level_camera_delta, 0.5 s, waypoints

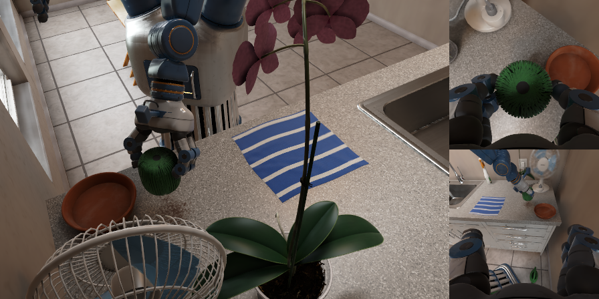R -366 306 803, 51 44 -74, -84 9 -53, 115, tips 0 -72 116, 15 70 117, -15 70 117. L -141 471 443, -17 80 -58, -96 0 28, 63, tips 0 44 116, 15 -42 117, -15 -42 117. Camera 1505, -3 71 71, 100 5 0

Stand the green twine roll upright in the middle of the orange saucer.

R500500500 L390512499500523500485t500483497i500514497m501514497
